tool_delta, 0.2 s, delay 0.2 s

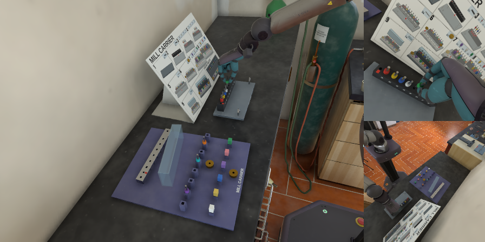R 109 585 851, -2 100 -1, -93 -2 37, 1, tips 15 36 124, 16 57 125, 7 45 63, -10 43 56, -22 42 51. Base. Camera 673, -9 68 73, 99 13 0

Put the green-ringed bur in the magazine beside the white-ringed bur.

R500500508500500500499t502512496i502487495m500500500r500500500l501499500 B500500500
